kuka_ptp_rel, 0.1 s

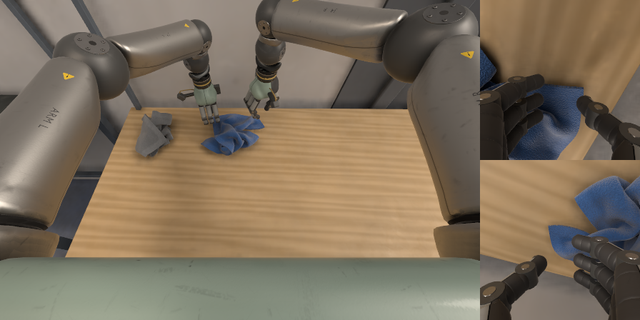R joints 99 11 -107 65 -76 9 33, 663 -76 908, 12 0 -99, -37 93 -4, 29, tips 0 -24 145, 23 22 146, 0 23 146, -23 23 147. L joints 94 5 -119 43 -69 26 -38, 693 114 847, 1 -7 -100, 99 16 0, 37, tips 0 28 145, 23 -26 147, 0 -26 147, -23 -26 147. Torso joints 694. Base. Head 0 57. Camera 127 0 1407, 54 0 -84, 0 -100 0

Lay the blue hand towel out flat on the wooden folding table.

R: GRIP(29.1)
L: PTP_REL {A1 -0.59, A2 -0.09, A3 -0.10, A4 -0.50, A5 0.53, A6 0.06, A7 -0.15}
